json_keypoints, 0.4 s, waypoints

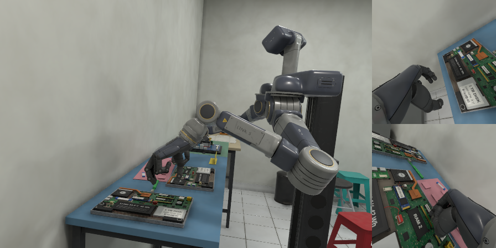R 497 -120 30, 5 19 -98, 77 62 16, 0, tips 21 44 80, 18 46 124, 6 43 74, -10 40 66, -22 39 59. L 432 427 152, 0 0 -100, -98 -20 0, 52, tips 15 -13 124, 24 -80 125, 7 -80 125, -10 -40 66, -22 -39 60. Base. Camera 259 1136 404, 17 -98 -11, -98 -18 7
{"right": {"points": [490.6, -142.9, 147.7, 488.9, -125.8, 28.6, 504.2, -113.3, 31.8], "thumb": [20.9, 44.2, 80.4], "index": [17.6, 45.6, 123.6], "middle": [6.2, 43.3, 74.3], "ring": [-10.0, 39.9, 65.9], "little": [-22.0, 39.0, 59.5]}, "left": {"points": [432.3, 427.3, 271.8, 397.1, 420.1, 151.8, 467.3, 434.4, 151.8], "thumb": [15.0, -13.2, 124.1], "index": [23.9, -79.9, 125.2], "middle": [6.6, -79.9, 125.4], "ring": [-10.2, -39.9, 66.1], "little": [-21.6, -39.0, 59.6]}, "base": [0.0, 0.0, 0.000]}

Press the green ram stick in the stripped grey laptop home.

{"right": {"points": [491.2, -158.0, 166.1, 487.3, -142.6, 46.7, 502.6, -130.1, 49.5], "thumb": [21.4, 44.3, 80.8], "index": [16.6, 48.6, 124.7], "middle": [6.2, 43.3, 74.2], "ring": [-10.0, 39.9, 66.6], "little": [-21.8, 39.1, 59.6]}, "left": {"points": [434.6, 426.4, 272.0, 399.0, 419.5, 152.1, 469.6, 433.9, 152.0], "thumb": [15.0, -12.6, 124.2], "ring": [-10.3, -39.9, 66.1], "little": [-21.4, -39.5, 59.7]}, "base": [0.1, -0.1, 0.000]}
